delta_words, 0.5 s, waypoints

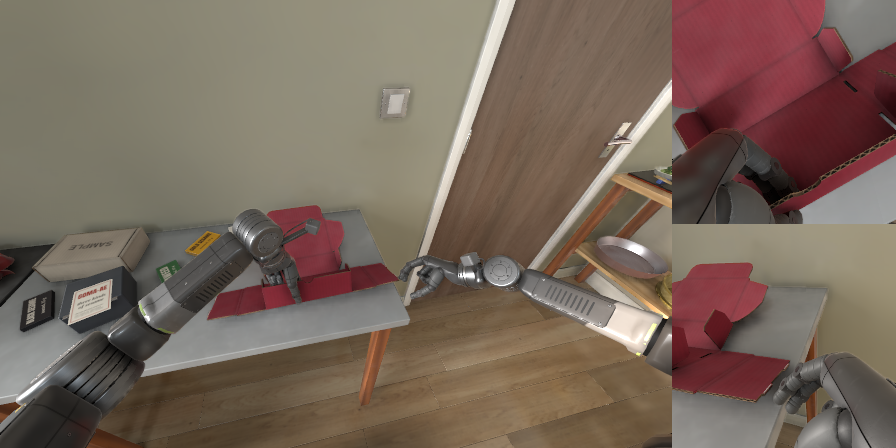R 203 548 409, -66 74 -15, -23 0 97, 43, tips 15 18 124, 24 76 125, 6 75 125, -10 40 66, -21 39 60. L -89 517 353, 30 86 -42, 19 -49 -85, 0, tips 15 -34 124, 23 -48 124, 6 -49 123, -10 -43 56, -22 -42 51. Base. Head -14 37. Camera 1390, 1 63 77, 100 -1 0

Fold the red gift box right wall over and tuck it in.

R near 1 tipaway 0 close 1t500501500i500499500r500500500l500500500 L up 3 away 1 tipaway 0t501488497i498506498m500505498r500501500l500500500 B500500500
